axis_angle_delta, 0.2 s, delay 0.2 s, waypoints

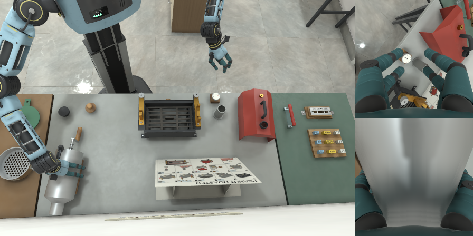R 445 -478 898, 0 0 -100, 61 79 0, 112, tips 19 -74 127, 19 74 127, -19 74 127, -19 -73 127. L 422 404 1023, 47 22 -85, 84 18 51, 34, tips 19 25 131, 19 -25 132, -19 -25 131, -19 25 131. Base. Camera 803 -208 2026, -25 25 -93, 55 83 8

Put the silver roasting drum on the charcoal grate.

right position: 0.0 0.0 -0.1; rotation: 0.47 -0.63 -0.61 0.9; gripper: 10.6; thumb: 0.0 3.8 0.9; index: 0.0 -5.3 0.7; middle: 0.0 -5.3 0.7; ring: 0.0 5.3 0.7
left position: 0.0 -0.1 0.0; rotation: -0.25 0.95 0.20 0.5; gripper: 3.4; index: 0.0 0.0 0.0; middle: 0.0 0.0 0.0; ring: 0.0 0.1 0.0
